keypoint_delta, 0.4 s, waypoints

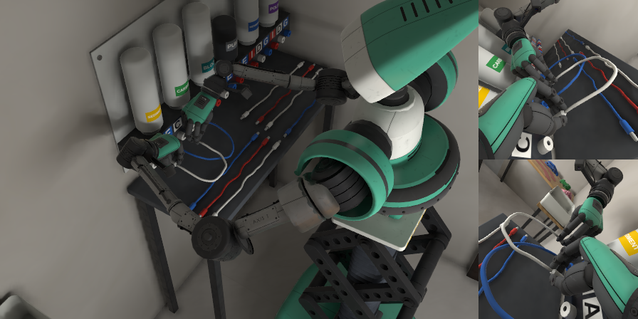R -162 1101 1123, -22 97 -11, -52 -21 -83, 6, tips 15 36 124, 24 57 125, 6 58 125, -10 43 56, -22 41 51. L -222 1103 1027, 3 97 24, -56 21 -80, 6, tips 15 -35 125, 23 -55 126, 6 -57 126, -10 -43 56, -22 -42 51. Base. Camera 1241, -2 73 68, 100 3 0

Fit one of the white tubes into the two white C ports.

R498504499495499495502502505t502521492i498490496m499490495r500500500l500500500 L500505502501498505495501495t503477491i498511496m499511494r500500500l501501501 B500500500
